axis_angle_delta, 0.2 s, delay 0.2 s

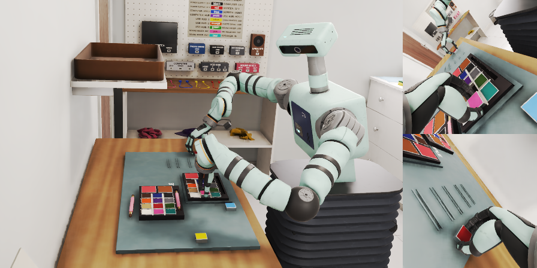R 475 -202 28, 0 0 -100, 98 20 0, 27, tips 13 18 104, 18 58 105, 4 58 105. L 502 182 38, 1 0 -100, 0 100 0, 27, tips 13 -18 104, 18 -57 105, 3 -58 105. Base. Camera 712 1386 626, -15 -94 -31, -99 14 5

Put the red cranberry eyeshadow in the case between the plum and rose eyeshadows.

right position: 0.0 0.1 1.7; gripper: 1.2; thumb: 0.0 0.5 -0.1; index: 0.0 -0.3 -0.1; middle: 0.0 -0.2 0.0
left position: 0.0 0.0 0.0; rotation: -0.05 -0.13 -0.99 3.0; gripper: 2.8; thumb: 0.0 0.1 0.0; index: 0.0 -0.1 0.0; middle: 0.0 -0.1 0.0
